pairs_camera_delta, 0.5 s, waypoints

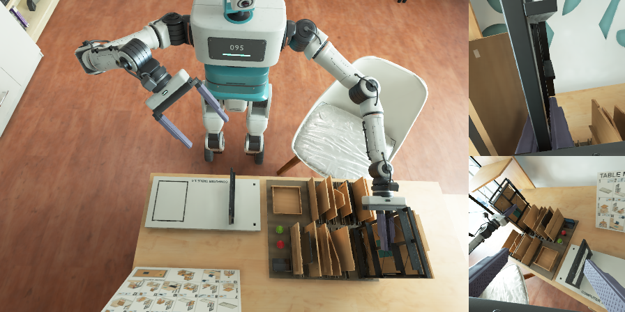R -82 -72 710, 61 67 42, -79 51 34, 128. L 510 303 824, -3 98 -19, -100 -3 1, 10. Base. Camera 1108, 2 -44 -90

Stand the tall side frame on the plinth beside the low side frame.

R: position x=+0 y=+0 z=+0 | L: position x=-19 y=-47 z=-84 rotation rx=-4.2 ry=+2.1 rz=-0.6 grip=-10 | base forward=+0 left=+0 turn_left=+0.0
